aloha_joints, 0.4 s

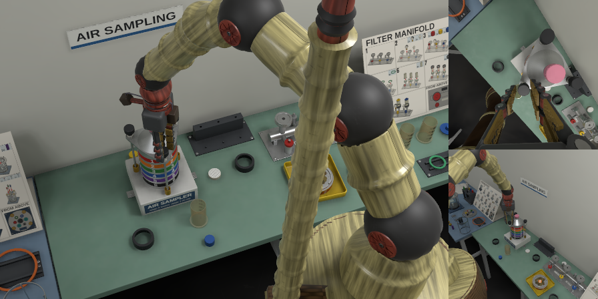R joints -45 37 29 78 0 36 151, 481 456 259, 0 0 -100, 97 -26 0, 34. Torso joints 464. Base. Camera -508 321 1500, 62 -1 -78, -2 -100 1
[-0.792, 0.641, 0.503, 1.364, -0.004, 0.625, 2.631, 0.26, 0.464, 0.000, 0.000, 0.000]

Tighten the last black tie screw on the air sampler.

[-0.791, 0.641, 0.505, 1.361, -0.002, 0.627, 1.771, 0.26, 0.464, 0.000, 0.000, 0.000]
